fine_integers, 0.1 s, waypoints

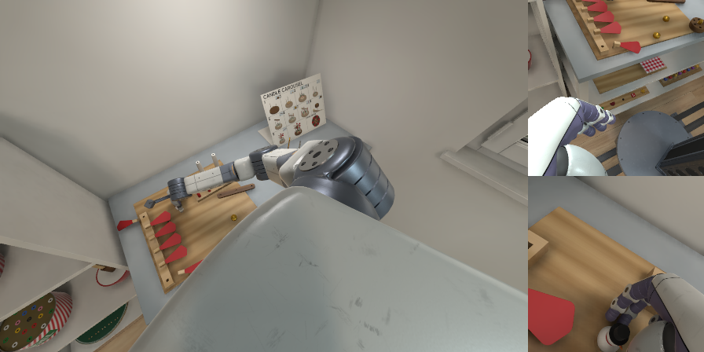R 599 -151 791, -5 21 -98, 94 -32 -11, 37, tips 15 21 124, 24 72 126, 6 73 126, -10 41 66, -21 39 59. L 151 333 1006, -57 -36 -74, -79 49 37, 96, tips 15 12 123, 21 -106 124, 4 -106 125, -13 -107 122, -28 -104 102. Base. Head -58 55. Camera 88 -61 1521, 30 -49 -82, -85 -53 0
59876,-15127,79115,-23931,-16995,-1291,3688,1474,2067,12420,2410,7235,12551,597,7275,12562,-1005,4057,6563,-2127,3915,5933,15141,33266,100618,12981,-20158,-28,9600,1509,1203,12308,2107,-10566,12423,400,-10620,12530,-1251,-10690,12154,-2811,-10441,10219,0,0,0,-10131,9583

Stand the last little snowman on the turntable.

59887,-15146,79170,-23931,-17000,-1303,3068,1474,2567,12420,2410,6635,12551,597,6675,12562,-1012,4056,6578,-2098,3913,5926,15173,33274,100642,12981,-20165,20,9600,1508,1203,12308,2107,-10566,12423,400,-10620,12530,-1251,-10690,12154,-2811,-10441,10219,-24,-52,-3,-10114,9584
